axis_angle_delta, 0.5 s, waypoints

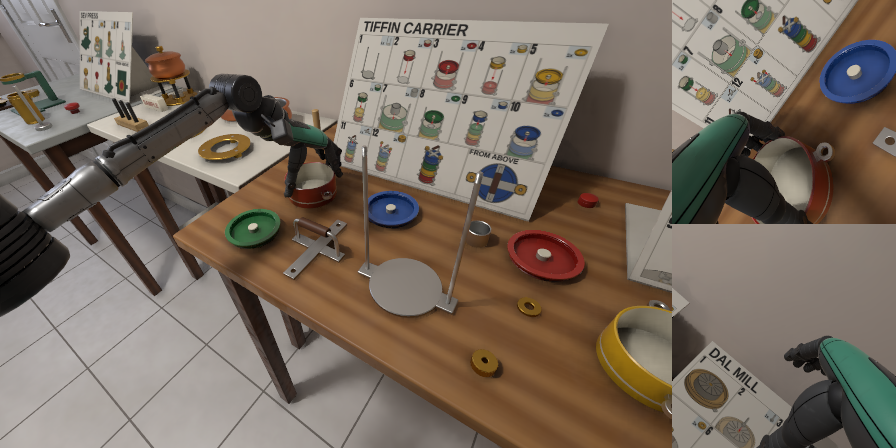R 560 -376 348, 53 0 -85, 85 0 53, 96, tips 15 -12 123, 21 106 124, 4 106 125, -13 107 122, -28 104 102. L 668 273 38, 4 6 -100, -80 59 0, 96, tips 15 11 123, 21 -102 125, 4 -100 125, -12 -98 122, -28 -96 106. Base. Head 20 28. Camera 191 31 383, 69 30 -66, 33 -94 -8

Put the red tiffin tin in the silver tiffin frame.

right position: 0.0 0.0 0.0; thumb: 0.0 0.0 0.0
left position: -1.5 0.5 7.1; rotation: 0.02 0.05 1.00 3.7; gripper: 8.2; thumb: 0.0 -2.4 0.4; index: -0.1 0.9 0.2; middle: 0.0 0.6 0.0; ring: 0.0 0.2 0.1; little: 0.0 0.0 0.0
base: 0.0 0.0 0.0
